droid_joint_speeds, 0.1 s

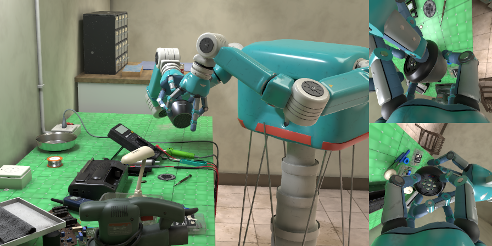R joints 44 40 -15 124 -110 73 -154, 474 -107 259, 43 75 -50, 58 19 79, 53, tips 0 -34 123, 33 0 123, 0 33 123, -33 0 123. L joints 85 15 -44 82 -113 96 -126, 497 -65 235, 20 -30 -93, -91 30 -30, 59, tips 0 36 122, 98 0 107, 0 -36 122, -84 0 118. Torso joints 356. Camera 1438 967 572, -66 -71 -25, -74 67 2

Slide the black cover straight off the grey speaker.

[-0.11, -0.01, 0.07, -0.08, 0.19, -0.11, -0.23, 0.39, 0.000, -0.052, 0.000, 0.052, 0.000, 0.001, 0.000, 0.053, 0.001, -0.053, 0.000, 0.000, 0.00, 0.00, 0.00, 0.00, 0.00, 0.00, 0.00, 0.65, 0.000, 0.000, 0.000, 0.000, 0.000, 0.000, 0.000, 0.000, 0.000, 0.000, 0.000, 0.000, 0.000]
